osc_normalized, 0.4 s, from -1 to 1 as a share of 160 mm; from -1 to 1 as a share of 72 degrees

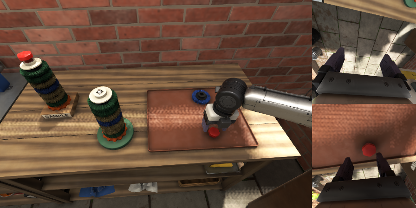R 535 -245 80, 0 0 -100, -1 -100 0, 61. L 330 400 346, 0 0 -100, 0 -100 0, 94. Camera 237 -5 581, 64 -4 -77, -6 -100 0

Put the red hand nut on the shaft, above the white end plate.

[0.001, -0.078, -0.064, 0.000, 0.000, 0.000, -0.31, 0.000, 0.000, 0.000, 0.000, 0.000, 0.000, -1.00]
